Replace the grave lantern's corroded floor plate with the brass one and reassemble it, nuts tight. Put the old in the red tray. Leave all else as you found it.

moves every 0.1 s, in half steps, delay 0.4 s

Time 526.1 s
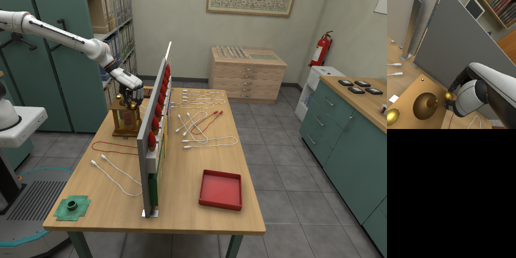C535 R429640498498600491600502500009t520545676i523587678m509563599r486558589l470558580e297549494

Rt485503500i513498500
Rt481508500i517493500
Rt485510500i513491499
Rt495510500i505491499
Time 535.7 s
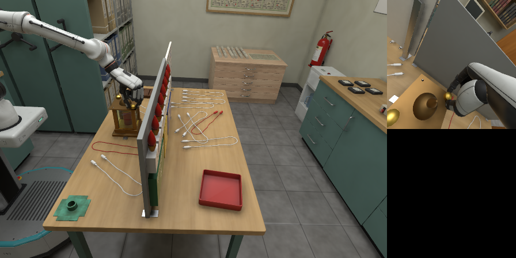C535 R429640498498600491600502500009t517545677i525586679m509563599r486558589l470558580e297549494

Rt493497500i506502499
Rt485502500i513498500
Rt481507500i517494500
Rt486510500i513491500
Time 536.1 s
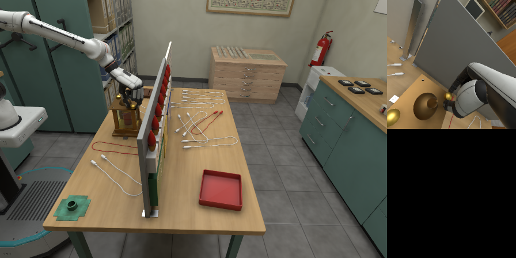C535 R429639498498600491600502500014t523541677i522589679m509563599r486558589l470558580e297549494

Rt495510500i505491499
Rt505511499i498490498
Rt509511499i494488497
Rt510506500i494490498
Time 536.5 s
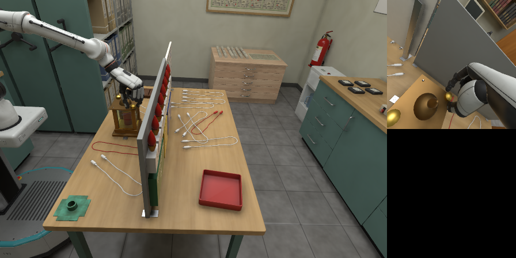C535 R429639498498600491600502500010t505543677i537586678m509563599r486558589l470558580e297549494

Ri494490497
Rt510505499i494492497
Rt511505498i493493496
Rt513505498i493493496
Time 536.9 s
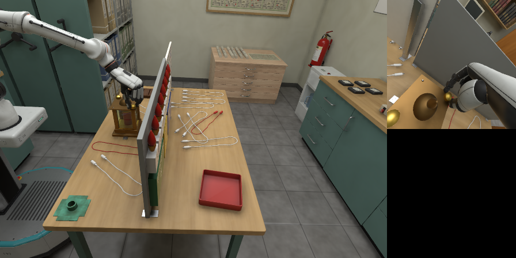C535 R429639498499600491600501500000t505552677i539581679m509563599r486558589l470558580e297549494

Rt514506498i492492496
Rt514507497i492491496
Rt513509497i493490496
Rt511510497i497489497
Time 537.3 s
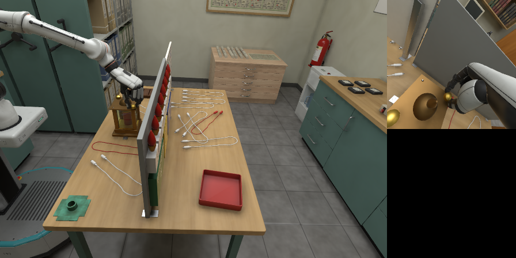C535 R429639498499600491600501500003t509549677i534583679m509563599r486558589l470558580e297549494

Rt505498500i498500500
Rt503496500i499503500
Rt502494500i499504500
Rt496496500i503503499
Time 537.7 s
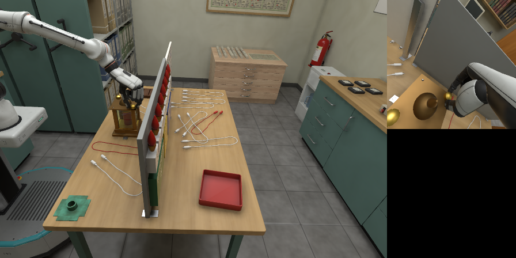C535 R429640498498600491600502500009t520545677i523587678m509563599r486558589l470558580e297549494

Rt488500500i510500500
Rt482506500i516495500
Rt483510500i516491500
Rt491510500i509491499
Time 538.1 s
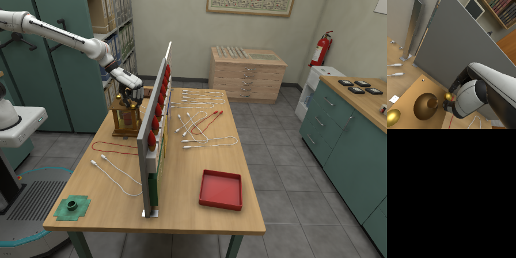C535 R429639498498600491600502500015t523540677i522590679m509563599r486558589l470558580e297549494

Rt501510499i500490498
Rt508511499i494489497
Rt509510499i493487497
Rt509505500i495493498
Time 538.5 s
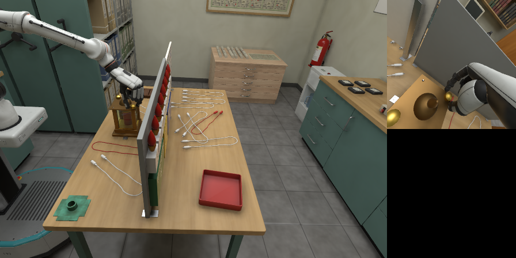C535 R429639498498600491600502500007t503546677i540584678m509563599r486558589l470558580e297549494

Rt510505500i495493498
Rt511504499i493494497
Rt512505498i492494496
Rt513506497i492493496
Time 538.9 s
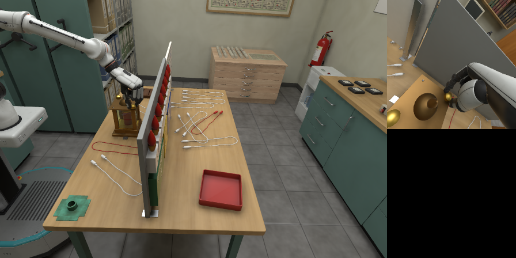C535 R429639498499600491600501500000t505552677i538579678m509563599r486558589l470558580e297549494

Rt514507497i493492496
Rt513509497i494490497
Rt511510497i495489497
Rt509511497i498489497
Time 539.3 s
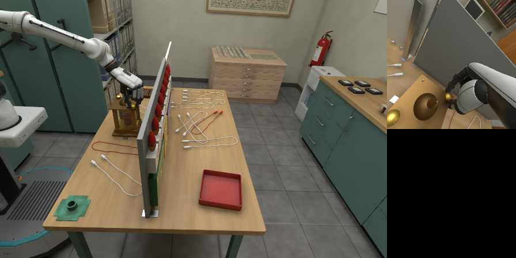C535 R429639498498600491600502500005t510547677i532584679m509563599r486558589l470558580e297549494

Rt503497500i498502500
Rt502494500i499505500
Rt499495500i500504499
Rt492498500i507502499
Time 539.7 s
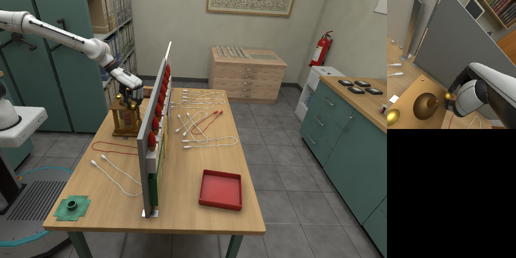C535 R429639498498600491600502500009t521544677i522587679m509563599r486558589l470558580e297549494

Rt484504500i515497500
Rt481509500i517492500
Rt487510500i512491500
Rt497510500i503491499
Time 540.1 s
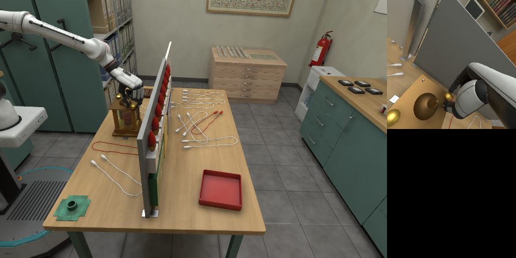C535 R429639498498600491600502500016t522539677i522590678m509563599r486558589l470558580e297549494

Rt506511499i496490498
Rt509511499i493487497
Rt510506499i494490497
Ri495491497
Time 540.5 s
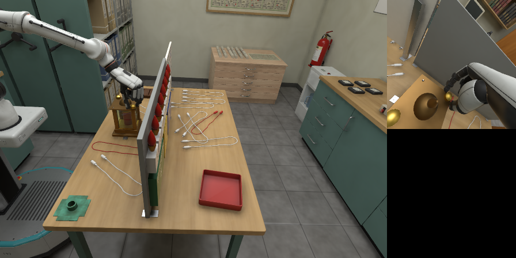C535 R429639498498600491600502500004t502548677i541583678m509563599r486558589l470558580e297549494

Rt510504499i494492497
Rt511505498i493492496
Rt513505498i492493496
Rt514506498i492492496
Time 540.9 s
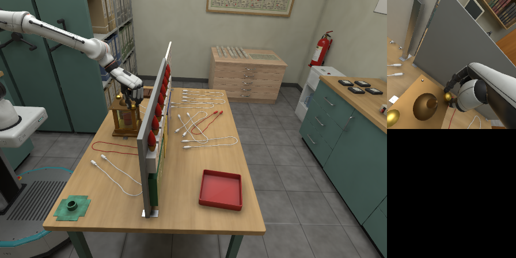C535 R429639498499600491600501500000t506552677i538581679m509563599r486558589l470558580e297549494

Rt514508498i493491497
Rt513509497i495490496
Ri497489497
Rt505498500i497501500
